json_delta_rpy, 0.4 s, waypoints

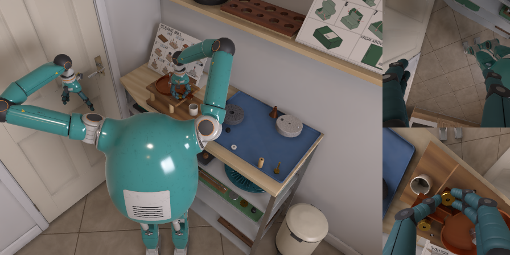R 433 -98 147, -1 1 -100, 3 100 1, 15, tips 0 -16 145, 12 16 146, -12 16 146. L 251 378 239, 0 -1 -100, -35 -94 1, 126, tips 0 75 145, 12 -74 147, -12 -74 147. Base. Camera -797 -186 1198, 69 2 -73, 2 -100 0

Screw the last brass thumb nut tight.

{"right": {"position": {"x": 1.2, "y": 0.0, "z": 4.1}, "rotation": {"roll": -0.2, "pitch": 0.0, "yaw": 11.9}, "grip": 0.14, "thumb": {"thumb_x": 0.0, "thumb_y": -2.5, "thumb_z": 0.1}, "index": {"index_x": 0.0, "index_y": 2.5, "index_z": 0.1}, "middle": {"middle_x": 0.0, "middle_y": 2.2, "middle_z": 0.0}}, "left": {"position": {"x": 0.1, "y": 0.1, "z": 0.0}}}
